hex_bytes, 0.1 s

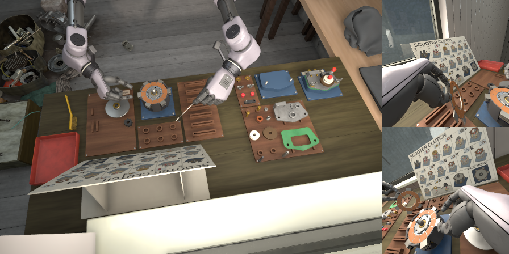R -238 712 475, 86 51 9, 2 14 -99, 15, tips 15 26 124, 22 68 126, 5 44 74, -11 40 66, -27 38 60. L 22 659 406, -58 81 -9, 25 29 92, 5, tips 14 -33 124, 22 -61 126, 5 -45 63, -12 -42 56, -28 -40 51. Base. Camera 814, 0 91 42, 100 0 0

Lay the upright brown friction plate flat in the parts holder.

800800800800800800D7780080080080080080080080080080080080080080080081E7D882481C7FF70CFFF800800800800800800800800800800800800800800800800800800
